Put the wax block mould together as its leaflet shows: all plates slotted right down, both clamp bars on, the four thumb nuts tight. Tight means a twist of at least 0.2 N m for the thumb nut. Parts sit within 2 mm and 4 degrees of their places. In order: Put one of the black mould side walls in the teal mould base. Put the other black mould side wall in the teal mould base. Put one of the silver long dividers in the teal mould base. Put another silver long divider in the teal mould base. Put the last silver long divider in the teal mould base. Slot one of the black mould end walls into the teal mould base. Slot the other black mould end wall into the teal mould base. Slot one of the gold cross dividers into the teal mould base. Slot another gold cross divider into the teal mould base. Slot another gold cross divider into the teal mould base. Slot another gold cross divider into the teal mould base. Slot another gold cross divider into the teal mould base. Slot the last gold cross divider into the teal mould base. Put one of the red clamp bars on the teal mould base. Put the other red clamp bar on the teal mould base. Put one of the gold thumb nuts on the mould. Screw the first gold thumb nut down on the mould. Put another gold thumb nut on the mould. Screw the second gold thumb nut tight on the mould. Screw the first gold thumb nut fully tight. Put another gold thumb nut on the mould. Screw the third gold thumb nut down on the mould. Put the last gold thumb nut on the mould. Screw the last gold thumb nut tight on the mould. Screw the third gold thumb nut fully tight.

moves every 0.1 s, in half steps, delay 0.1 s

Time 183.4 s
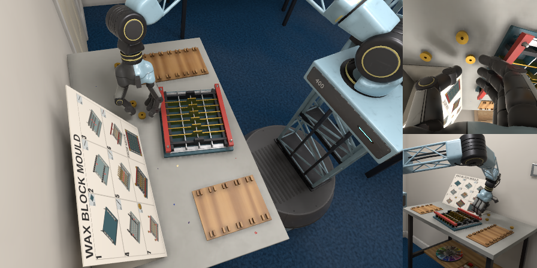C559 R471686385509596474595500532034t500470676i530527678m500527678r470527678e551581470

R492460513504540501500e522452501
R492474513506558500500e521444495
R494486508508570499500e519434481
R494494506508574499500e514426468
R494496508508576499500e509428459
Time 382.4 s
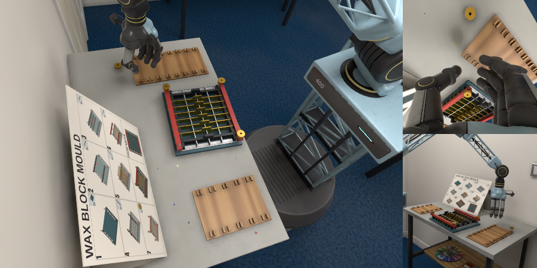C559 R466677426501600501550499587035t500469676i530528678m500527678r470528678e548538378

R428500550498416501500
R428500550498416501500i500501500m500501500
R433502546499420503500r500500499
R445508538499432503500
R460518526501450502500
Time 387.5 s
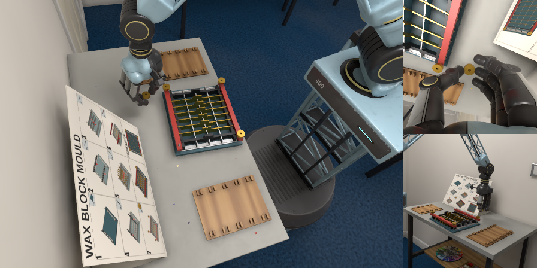C559 R476677392499600501422500437022t500476676i530517677m500521678r470517677e557526397

R555500420499414498500t500506498i500498500r500498500
R554502418499414498500t500507498m500493498
R554500418499414498500
R553500420497416499500
R555500420497416499500t500504499m500494498
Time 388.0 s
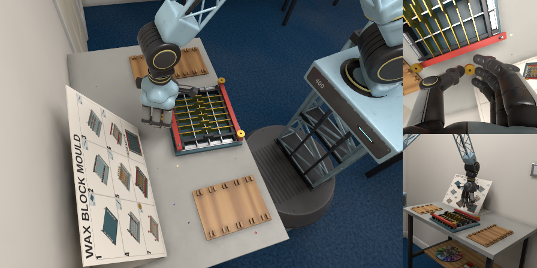C559 R490677370500600501492501400021t500477676i530515677m500521679r470515677e562522396

R552500423500416500500t500503499i500501500r500501500
R545502434500426500500
R533506448499442498500t500502499m500495498
R521512469499466498500
R511516483499486498500m500494498
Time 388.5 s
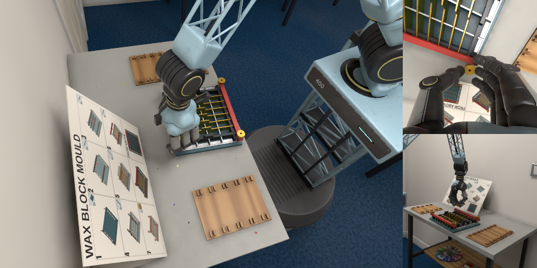C559 R502678353500600501555501417021t500476676i530516677m500521678r470516677e563520395

R506514492t500504499m500493498
R501510497498500501500t500505499i500499500r500499500
R500506500
hold
R500502500m500494498
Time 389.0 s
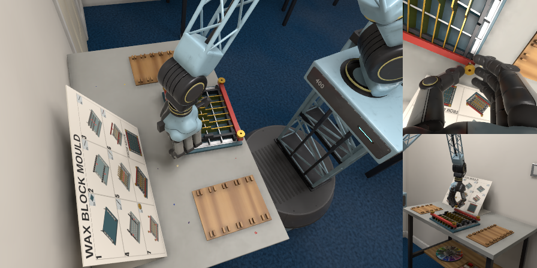C559 R503681351500600500558500418021t500476676i530515677m500521678r470515677e561522394

Rt500504499r500501500
Rt500503499i500501500
Rm500495498
R501500502t500502499
R503498503
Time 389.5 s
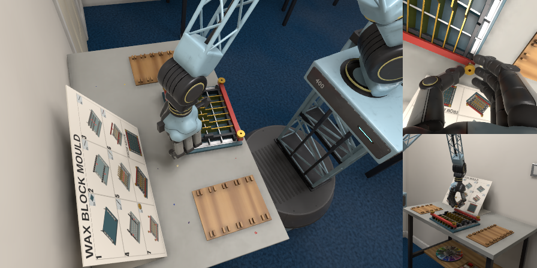C559 R503681351500600500558500418021t500476676i530516677m500521678r470516677e561522394

R506498506t500503499m500494498
R506502504t500505499m500493498r500499500
R503506503i500499500
R503508501t500506499
R503510501t500505499
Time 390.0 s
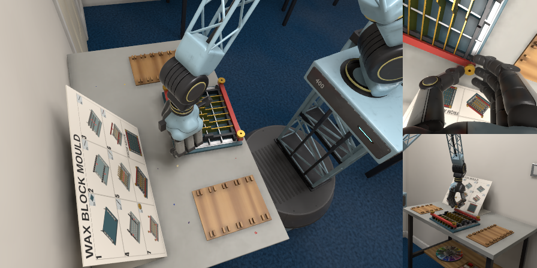C559 R504682352500600500558500418021t500476676i530515677m500520678r470515677e562522394

Rm500494499
R500506500t500503499i500501500m500494499r500501500
Rt500502499m500495498
Rt500501499m500495498
R498502501500506500500i500501500m500496499r500501500
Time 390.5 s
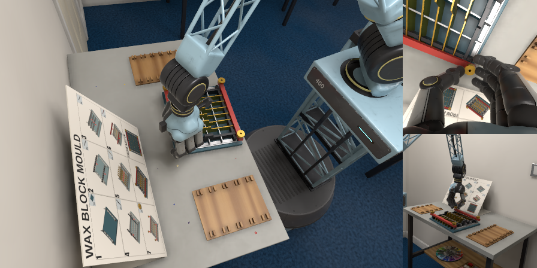C559 R504683352500600500558500418021t500477676i530516677m500521678r470516677e561522394

R499500503500544500500t500502499m500495499
R499498503500586500500t500504499i500499500m500493498r500499500
R500500500502606499500t500505499m500492498
R500500500502610499500m500492498
R500498500501610502500
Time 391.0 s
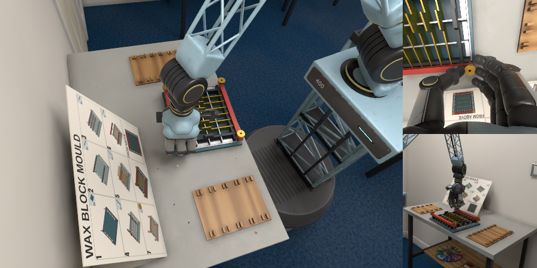C559 R504683352500600500499500400021t500477676i530515677m500521678r470516677e563521387

R500500500501608502500m500494499
R498500501500608500500t500504499
R497500499500608500500i500501500m500495498r500501500
R499500498500608500500t500503499
R499500498502608499500
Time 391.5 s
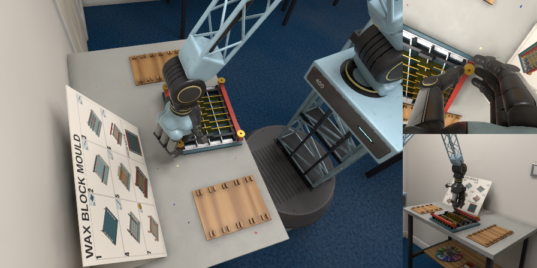C559 R504683353500600500414500448021t500475676i530515677m500520678r470516677e567519374

R499500498502608499500i500501500m500496499
R499500498501608502500t500505498
R497500499501608502500t500506498i500499500
R497500499501608502500t500507498m500496499r500499500
R497500499500608500500
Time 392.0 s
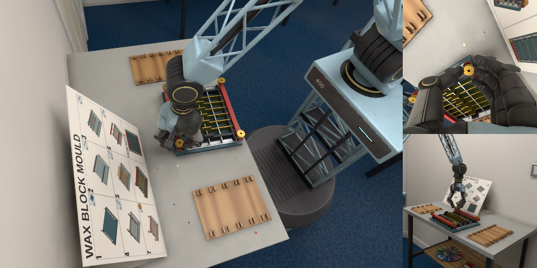C559 R504683353500600500411500545021t500475676i530516677m500519678r470516677e571520361

R497500499500608500500
R497500499501606502500
R497500499503604501500t500506498
R498502501502604499500t500505498i500501500r500501500
R498502501500600500500t500504499
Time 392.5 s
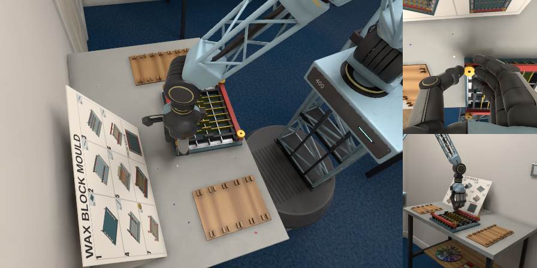C559 R504683352500600500490500599021t500476676i530515677m500520679r470515677e575523347

R498500501501568502500t500503499
R498500501501528502500
Rt500504499
Rm500493498
Rm500494498
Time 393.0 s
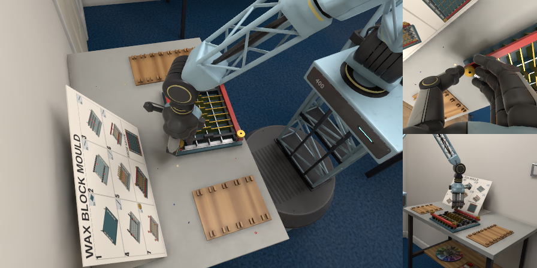C559 R504683352499600500530500595022t500476676i530516677m500521679r470516677e578525339

R500502500t500501500m500498499
Rt500499500m500501500
Ri500501500r500501500
R500500500499496498500t500499500i500502500m500501500r500502500
R500500500499466498500t500498500m500501500
R500500500500426500500t500497500i500503500m500502500r500503500
R501500502500402500500t500494500i500508500m500506500r500508500
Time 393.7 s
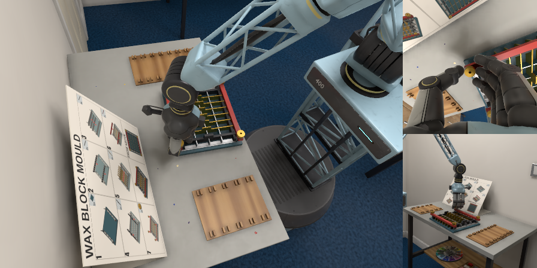C559 R504683352500600500513500599026t500474676i530518677m500523679r470518677e577525341

R501500502500396500500t500496500i500509501r500508501
R500500500500398500500m500503500r500507501
R500500500500398500500m500500499
R500500500499398498500
R500500500499398498500i500501500
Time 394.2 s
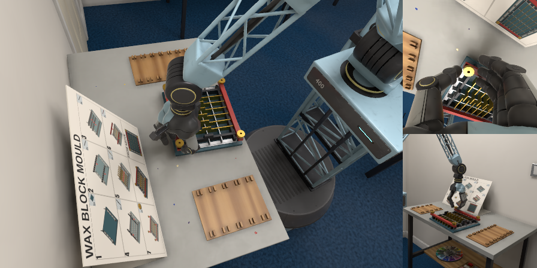C559 R504683352500600501426499567034t500470676i530527678m500527678r470527678e573521354

R500498500500398500500
R500498500500398500500
R500500500499398498500
R500500500499398498500
R500500500499398498500
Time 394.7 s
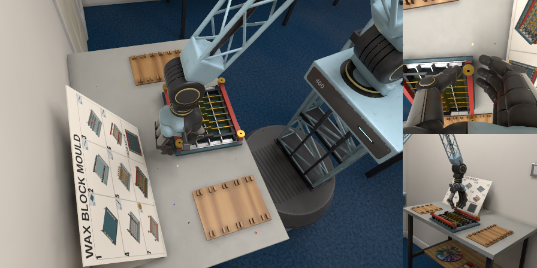C559 R504683352500600501403500478034t500470676i530527678m500527678r470527678e569519366

R500500500497398499500
R500500500497398499500
R500500500500400500500
R502500499500400500500
R502500499500398500500
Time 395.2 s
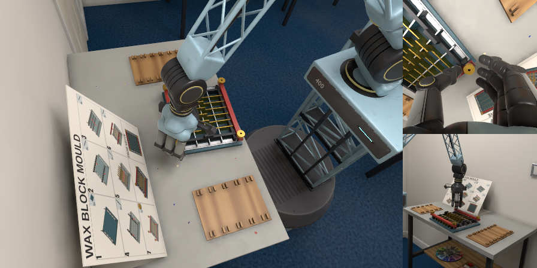C559 R504683352500600501462500408034t500470676i530527678m500527678r470527678e566520379

R501500502500398500500
R500500500499398498500
R500500500499398498500
R500500500500402500500
R500500500498432501500
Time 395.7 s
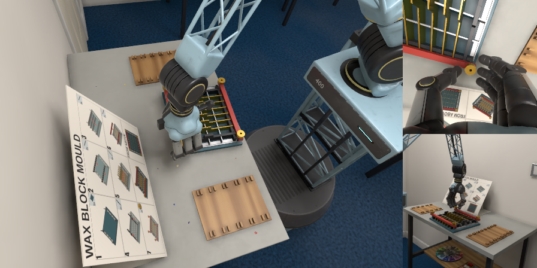C559 R504683352500600501554501416034t500470676i530527678m500527678r470527678e562522392

hold
R500500500500496500500
hold
Rt500502500i500498500m500499500r500499500
Rt500505500i500495500m500496500r500495500
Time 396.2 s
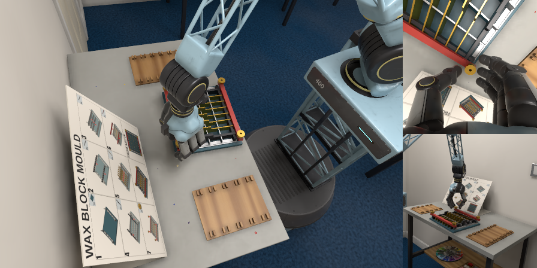C559 R504683352499600501570501429034t500470676i530527678m500527678r470527678e560523396

R504502499t500506500i500494500m500495500
Rt500506500i500494500m500495500r500495500
Rt500505500m500495500r500496500
Rt500503498i500499499m500499499r500499499
Rt500507497i500498499m500498499r500498499
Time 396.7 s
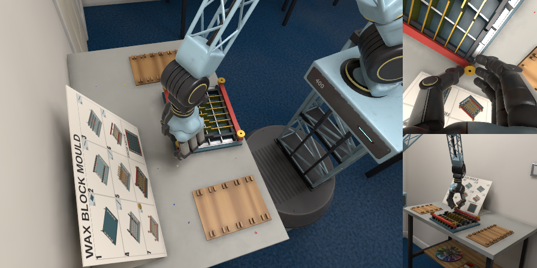C559 R504683352499600501570501429023t500476677i530520678m500522678r470521678e560523396

Rt500508497i500498499r500498499
R500500500500502500500t500509497i500497499m500496499r500497499
R501500497500534500500t500510497i500497499r500497499
R501500497500574500500t500509497m500495498
R501498497500598500500t500509497i500497499m500494498r500497499
R501498497500604500500i500498500r500498500
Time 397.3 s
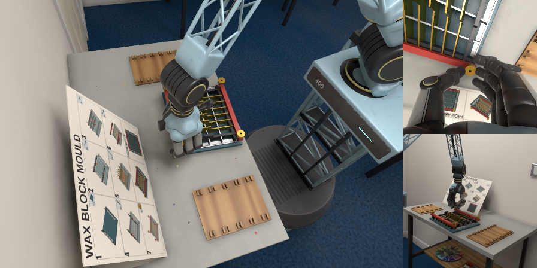C559 R504683352500600500541501409021t500478675i530517677m500522677r470517676e561522392

R501500497500604500500t500508497i500499500
R501500496500604500500
R501498496500604500500t500507498i500501500m500495499r500501500
R500498494501602502500
R500500494501602502500t500507498m500496499
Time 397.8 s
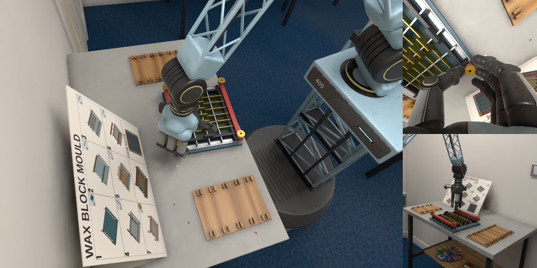C559 R504683353500600500449500414021t500477676i530516677m500521678r470516676e565520380

R498500494500604500500t500507498
R499500496500604500500m500497499
R498500494500604500500
R498500494501604502500
R497500497501602502500t500507498
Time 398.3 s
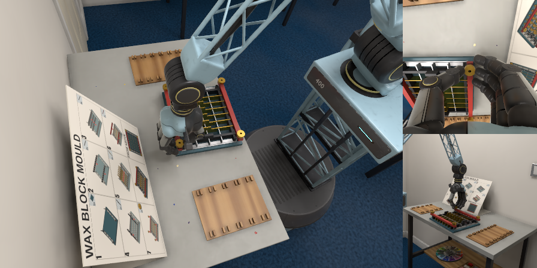C559 R504683352500600500400500492021t500477676i530516677m500521678r470517676e569520368

R497500497501602502500
R497500497500604500500
R497500497500604500500
R495500498501604502500t500506498
R496500499503604501500i500501500
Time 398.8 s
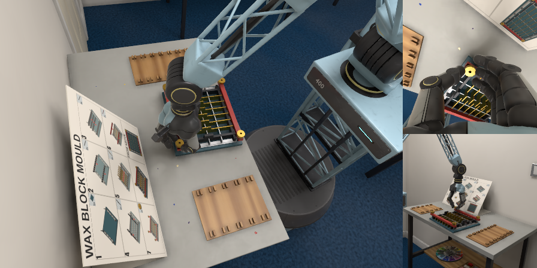C559 R504683352500600500436500577021t500477676i530516677m500522678r470517676e573521355

R497500499500604500500t500505498
R497500499500602500500r500501500
R498500501501600502500m500495499r500500501
R498500501503570501500t500506498i500499500
Rm500494498r500499500
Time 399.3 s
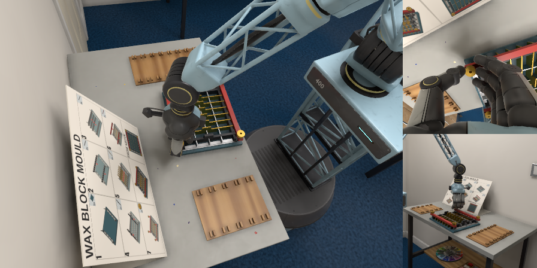C559 R504683352500600500522500598021t500478675i530517677m500523678r470517677e577525341

R498500501500506500500
Rt500505499
Rt500504499m500495499
Rt500502499m500498499
Rt500499500m500500501
Ri500501500m500501500r500501500
R501500502500496500500t500499500i500502500r500502500
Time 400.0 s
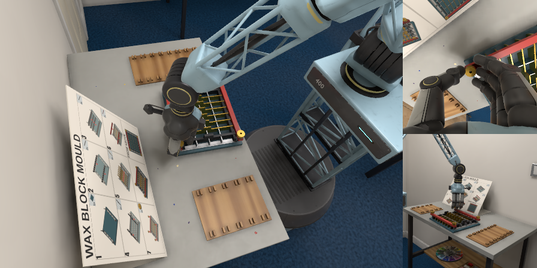C559 R504683352500600500528500596023t500478676i530516677m500524678r470516677e577525339

R501500502500464500500t500499500m500501499
R500498500500426500500t500497500i500503500m500502500r500503500
R500498500500404500500t500494500i500507501m500505500r500508501
R500500500500398500500t500493500i500508501r500508501
R500500500499398498500t500496500i500507501m500502500
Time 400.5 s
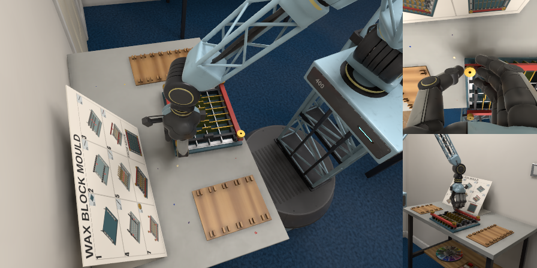C559 R504683352500600501473499596031t500473676i530522677m500527678r470522677e576523346

R500498500499398498500r500504501
R500498500500398500500m500499500
R500500500500398500500
R500500500499400498500
R500500500499400498500
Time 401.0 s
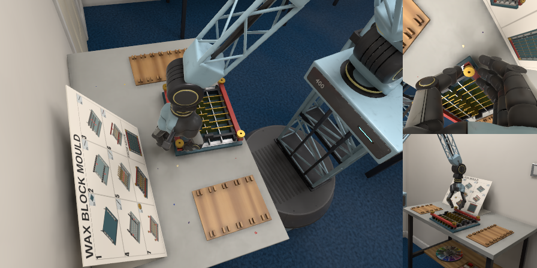C559 R504683352499600501406499533034t500470676i530527678m500528678r470527678e572520358

R500500500497398499500
R500500500497398499500
R500500500500398500500
R500500500500398500500
R502500499500400500500
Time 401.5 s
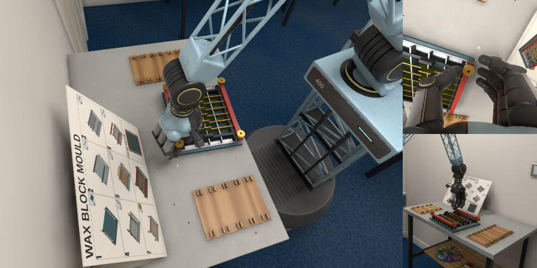C559 R504683352499600501419500442034t500470676i530527678m500528678r470527678e568519371

R501500502499400498500
R500500500499398498500
R500500500500398500500
R500500500500400500500
R502498499499400498500
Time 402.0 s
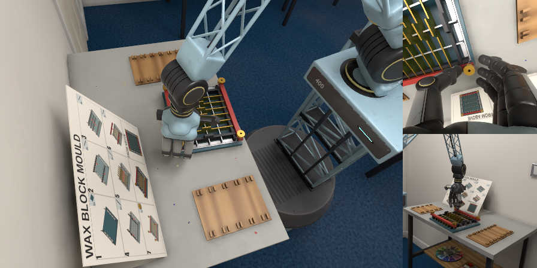C559 R504683352499600501500501400034t500470676i530527678m500528678r470527678e564520384

R500500500499398498500
R500500500498400501500
R500500500498434501500
R500500500500474500500
hold
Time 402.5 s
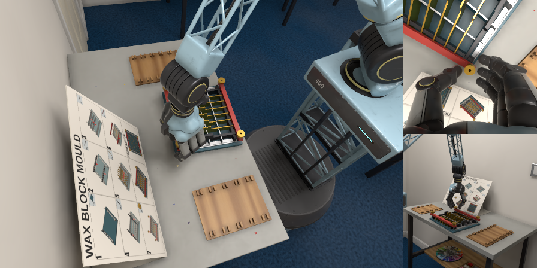C559 R504683352499600500570501429034t500470676i530527678m500528678r470527678e560523396

hold
R501500502t500501500m500499500r500498500
R501500502t500504500i500496500m500496500r500495500
R501500502t500505500m500495500r500494500
Rt500505500i500496500m500495500r500494500
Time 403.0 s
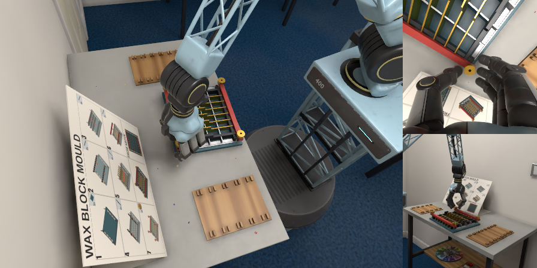C559 R504683352500600501570501429030t500472676i530525678m500525678r470524678e560523396

Rt500505500i500496500m500495500
Rt500502499i500499500m500499500r500498499
Rt500506498i500498500m500497499r500497499
R500500500500506500500t500511496i500496499m500495498r500495498
R500500500500542500500t500512496i500495498m500494498r500495498
R502500499500580500500i500495499m500492498r500495499
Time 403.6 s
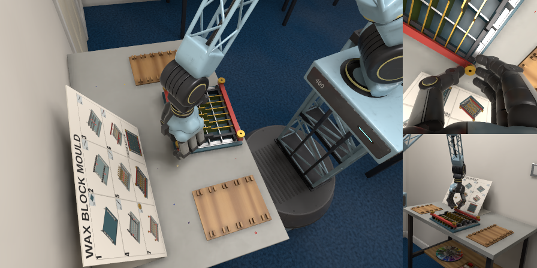C559 R504683352500600501569501428022t500477675i530520678m500522678r470518677e560523396

R501500497500600500500
R501500497500604500500t500509497i500499500r500499500
R501500496500602500500t500507498m500493498
R501500496501602502500t500506498i500501500m500494498r500501500
R501500496501604502500t500506498i500502500
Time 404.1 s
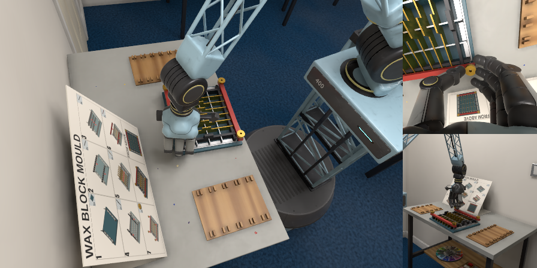C559 R504684353500600500491500400021t500478675i530516676m500522678r470513676e563521385

R501500496500604500500t500505499m500495499r500502501
R499500496500602500500i500502501m500496499
R499500496500602500500t500506498
R499500496500602500500
R499502496500602500500m500497499
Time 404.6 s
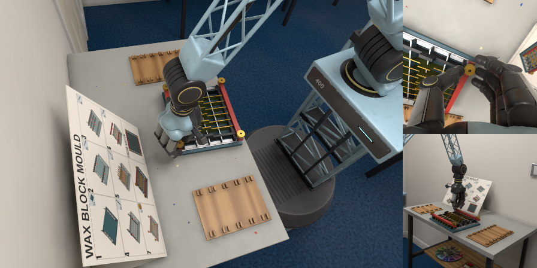C559 R504683353500600500413500450021t500477676i530518677m500521678r470515677e567519372

R499502496501604502500t500506498
R497500497501604502500r500501500
R497500497501602502500
R495500498500602500500
R497500497500602500500
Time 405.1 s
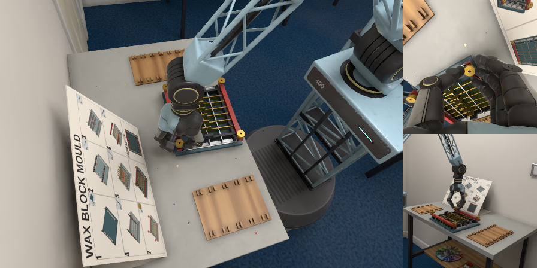C559 R504684352500600500409500542021t500477676i530519677m500521678r470516677e571520359

R496500499502604499500
R497500499503604501500
R497502499501602502500t500507498i500499500m500496499r500499500
R498500501501602502500t500506498
R496500501500596500500m500495499
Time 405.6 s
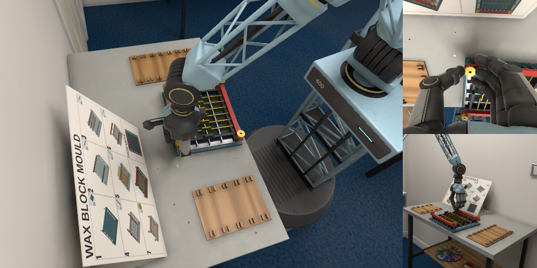C559 R504684352500600500481500598021t500478675i530519677m500522678r470516677e575523346

R498500501500562500500
hold
Rt500504499
hold
Rt500503499m500496499
Rt500501500m500499500
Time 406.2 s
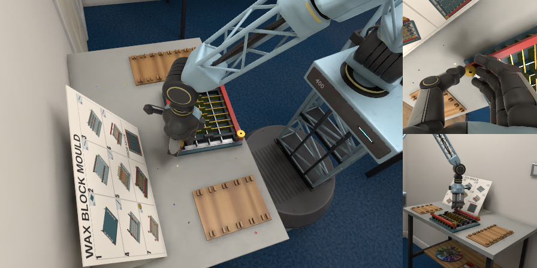C559 R504684352500600500527500596022t500477676i530518677m500523678r470515677e577525340

Rt500500499m500501500
Rt500499500i500501500r500501500
R498500501500494500500i500502500m500501500r500502500
R500500500500458500500t500499500m500501500
R501500502500418500500t500497500i500504500m500503500r500504500
R501498502500400500500t500493500i500507500m500506500r500509500
R500500500500396500500t500493500m500504500r500509501
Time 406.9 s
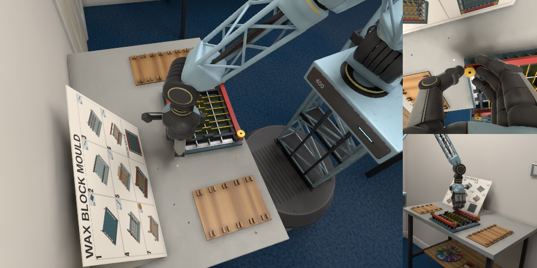C559 R504684352500600500487500599028t500474676i530521677m500525679r470519677e576524344

R499500498500396500500t500494500i500505501m500501500r500507501
R500498500499396498500t500499500
R500498500499398498500
R500500500500398500500i500501500r500501500
R500500500500398500500
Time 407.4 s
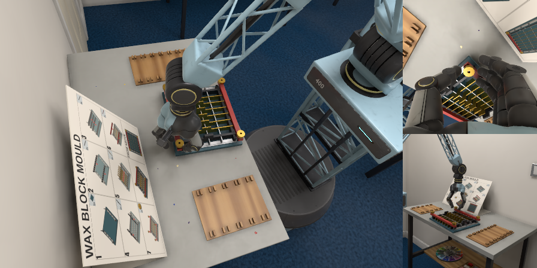C559 R504683352500600501411500545035t500469676i530527678m500528679r470527678e572521357

R500500500499398498500
R500500500499396498500
R500500500497396499500
R502500499498398501500
R500500500500398500500
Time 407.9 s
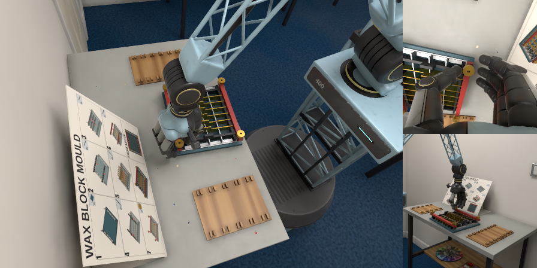C559 R504683352500600500412500452035t500470676i530528678m500528679r470527678e568520370

R502500499500398500500
R500500500499398498500
R501500502499398498500
R500500500500398500500
R502500499500396500500
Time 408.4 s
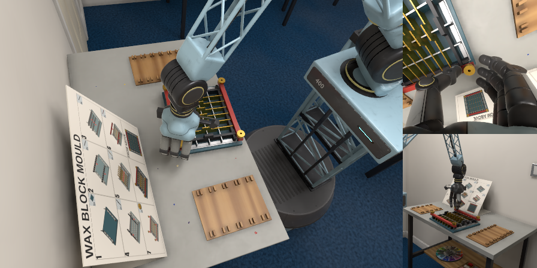C559 R504684352500600501490501401035t500470676i530528678m500528679r470527678e564520383

R500498500499404498500
R498500501499440498500
R500500500
hold
hold
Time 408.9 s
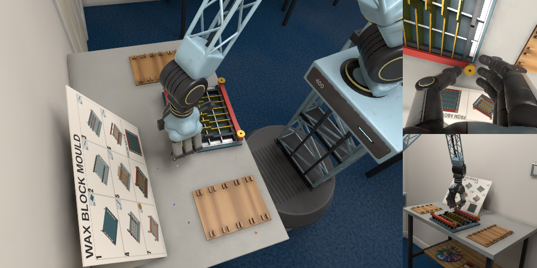C559 R504683352500600501544501410035t500470676i530528678m500528679r470527678e561522392

Rt500501500i500498500m500497500r500498500
R500502500t500505500i500495500m500494500r500495500
Ri500495500m500494500
Rt500505500i500495500m500494500r500495500
Rt500505500i500496500r500496500
